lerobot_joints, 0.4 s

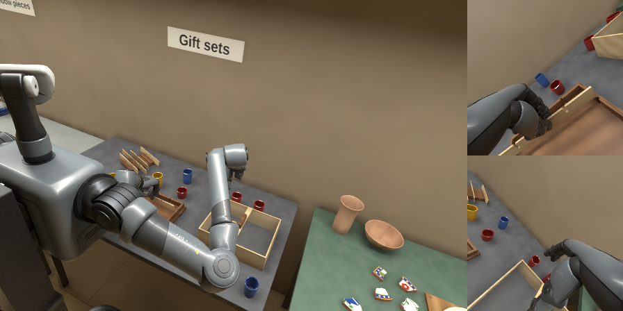R joints -1 68 13 129 66 -79 21, 500 -359 1090, -1 0 -100, 98 20 -1, 96, tips 17 -13 122, 29 106 123, 6 107 125, -13 41 67. L joints 17 22 -64 119 -18 -89 68, 445 -19 906, 15 1 -99, -99 4 -15, 0, tips 16 -40 123, 24 -54 125, 6 -54 124, -13 -42 57. Torso joints 705. Base. Camera -286 -624 1737, 80 27 -53, 39 -91 12
{"right_j1.pos": -1.0, "right_j2.pos": 67.7, "right_j3.pos": 13.4, "right_j4.pos": 128.8, "right_j5.pos": 66.5, "right_j6.pos": -78.9, "right_j7.pos": 20.5, "right_grip.pos": 100, "right_thumb_x.pos": 16.9, "right_thumb_y.pos": -13.0, "right_thumb_z.pos": 121.8, "right_index_x.pos": 29.1, "right_index_y.pos": 106.0, "right_index_z.pos": 123.5, "right_middle_x.pos": 5.6, "right_middle_y.pos": 107.0, "right_middle_z.pos": 124.6, "right_ring_x.pos": -13.1, "right_ring_y.pos": 40.6, "right_ring_z.pos": 66.6, "left_j1.pos": 17.3, "left_j2.pos": 22.0, "left_j3.pos": -64.0, "left_j4.pos": 118.5, "left_j5.pos": -18.1, "left_j6.pos": -88.8, "left_j7.pos": 67.8, "left_grip.pos": 0, "left_thumb_x.pos": 16.1, "left_thumb_y.pos": -40.2, "left_thumb_z.pos": 123.0, "left_index_x.pos": 24.1, "left_index_y.pos": -54.0, "left_index_z.pos": 124.9, "left_middle_x.pos": 5.6, "left_middle_y.pos": -54.5, "left_middle_z.pos": 123.9, "left_ring_x.pos": -13.5, "left_ring_y.pos": -41.9, "left_ring_z.pos": 57.0, "t1.pos": 704.7, "forward.pos": 0.0, "left.pos": 0.0, "turn_left.pos": 0.0}

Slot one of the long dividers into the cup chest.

{"right_j1.pos": -1.0, "right_j2.pos": 67.8, "right_j3.pos": 13.4, "right_j4.pos": 128.9, "right_j5.pos": 66.5, "right_j6.pos": -78.9, "right_j7.pos": 20.5, "right_grip.pos": 100, "right_thumb_x.pos": 16.8, "right_thumb_y.pos": -12.7, "right_thumb_z.pos": 121.9, "right_index_x.pos": 29.1, "right_index_y.pos": 105.9, "right_index_z.pos": 123.5, "right_middle_x.pos": 5.6, "right_middle_y.pos": 107.0, "right_middle_z.pos": 124.6, "right_ring_x.pos": -13.3, "right_ring_y.pos": 40.5, "right_ring_z.pos": 67.4, "left_j1.pos": 16.4, "left_j2.pos": 21.5, "left_j3.pos": -64.7, "left_j4.pos": 117.3, "left_j5.pos": -19.6, "left_j6.pos": -88.1, "left_j7.pos": 69.7, "left_grip.pos": 0, "left_thumb_x.pos": 22.6, "left_thumb_y.pos": -74.7, "left_thumb_z.pos": 104.3, "left_index_x.pos": 22.1, "left_index_y.pos": -34.2, "left_index_z.pos": 115.9, "left_middle_x.pos": 5.6, "left_middle_y.pos": -38.6, "left_middle_z.pos": 114.9, "left_ring_x.pos": -13.4, "left_ring_y.pos": -42.4, "left_ring_z.pos": 56.4, "t1.pos": 704.7, "forward.pos": 0.0, "left.pos": 0.0, "turn_left.pos": 0.0}
